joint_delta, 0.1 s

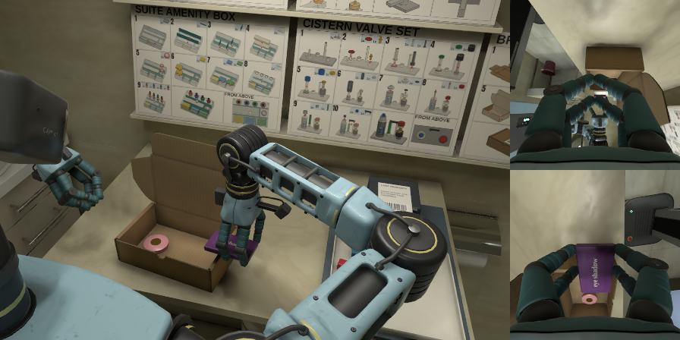R joints 92 40 -84 104 -87 97 72, 456 -131 105, -1 0 -100, -99 14 1, 50, tips 18 -32 131, 19 33 131, -19 33 131, -19 -32 131. L joints 110 62 -114 90 -36 74 8, 481 206 133, -11 -69 -71, 99 -15 -1, 0, tips 18 6 131, 19 -8 130, -19 -7 130, -19 6 130. Torso joints 653. Base. Camera -146 -289 690, 82 18 -55, 24 -97 2

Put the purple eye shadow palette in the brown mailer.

R501380495400487492520486t500512498i500481496m500480496r500520496 L500501500500500500500500t500497499i500503498m500503499r500497499 B500500500
